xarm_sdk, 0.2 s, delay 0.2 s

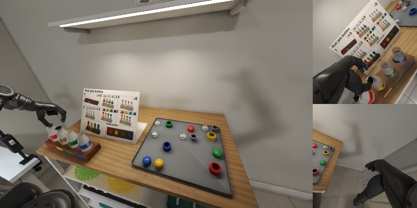R 446 -157 409, 0 0 -100, 100 0 0, 96, tips 15 -12 123, 21 106 124, 4 106 125, -13 107 122, -28 104 102. L 136 783 178, 0 -1 -100, -100 -2 0, 38, tips 13 -20 124, 24 -72 126, 6 -73 125, -10 -43 57, -22 -42 51. Base. Camera 122 62 510, 65 58 -49, 63 -77 -7
right.set_servo_cartesian([446.3, -157.0, 408.6, 179.9, 0.1, 89.9])
right.set_gripper_position(850)
right.move_thumb(15.0, -12.1, 123.1)
right.move_index(21.1, 105.7, 124.2)
right.move_middle(3.9, 106.3, 125.3)
right.move_ring(-12.5, 106.7, 121.6)
right.move_little(-28.2, 104.4, 102.2)
left.set_servo_cartesian([136.1, 782.8, 177.6, 179.8, -0.3, -88.6])
left.set_gripper_position(335)
left.move_thumb(13.5, -19.7, 124.2)
left.move_index(24.4, -72.4, 125.7)
left.move_middle(5.6, -72.6, 125.4)
left.move_ring(-10.5, -42.8, 56.7)
left.move_little(-22.4, -41.6, 51.3)
base.move(0.0, 0.0, 0.0)

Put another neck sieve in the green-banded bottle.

right.set_servo_cartesian([446.3, -157.3, 408.4, 180.0, 0.0, 89.9])
right.move_thumb(14.9, -12.0, 123.1)
left.set_servo_cartesian([194.5, 709.4, 203.6, 179.7, -0.2, -89.1])
left.set_gripper_position(439)
left.move_thumb(14.4, -14.0, 124.1)
left.move_index(24.3, -79.1, 125.6)
left.move_middle(6.6, -79.8, 125.4)
left.move_ring(-10.4, -40.3, 64.4)
left.move_little(-21.5, -40.0, 56.9)
base.move(0.1, 0.0, 0.0)
